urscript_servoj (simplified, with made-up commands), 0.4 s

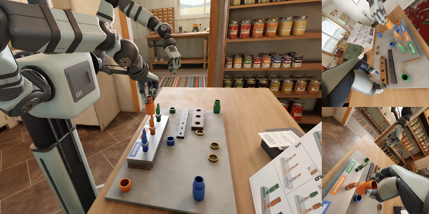R joints 135 35 65 123 35 -18 -62, 396 -20 205, 0 0 -100, 31 95 0, 19, tips 12 23 104, 20 55 105, 6 55 105, -9 36 47. L joints 169 22 -21 115 -26 -37 -65, 433 278 219, 0 1 -100, -57 82 1, 15, tips 13 -20 105, 12 -59 106, 5 -36 62, -8 -34 56. Torso joints 727. Base. Camera 582 -566 460, -23 86 -45, 97 22 -8
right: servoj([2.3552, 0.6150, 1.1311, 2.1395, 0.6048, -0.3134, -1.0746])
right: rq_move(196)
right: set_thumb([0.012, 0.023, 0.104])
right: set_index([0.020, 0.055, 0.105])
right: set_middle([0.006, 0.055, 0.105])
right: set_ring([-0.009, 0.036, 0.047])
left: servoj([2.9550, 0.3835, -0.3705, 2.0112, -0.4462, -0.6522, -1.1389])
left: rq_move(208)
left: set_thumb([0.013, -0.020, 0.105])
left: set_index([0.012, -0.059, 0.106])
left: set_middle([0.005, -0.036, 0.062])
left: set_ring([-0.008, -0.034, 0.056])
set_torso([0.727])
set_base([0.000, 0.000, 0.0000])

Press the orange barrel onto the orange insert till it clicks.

right: servoj([2.3279, 0.5544, 1.1454, 2.1512, 0.5846, -0.2506, -1.0259])
right: rq_move(243)
right: set_thumb([0.013, 0.032, 0.103])
right: set_index([0.020, 0.051, 0.104])
right: set_middle([0.005, 0.051, 0.103])
left: servoj([2.9547, 0.3841, -0.3711, 2.0126, -0.4464, -0.6510, -1.1400])
left: rq_move(207)
left: set_ring([-0.008, -0.034, 0.055])
set_base([0.000, 0.000, 0.0001])
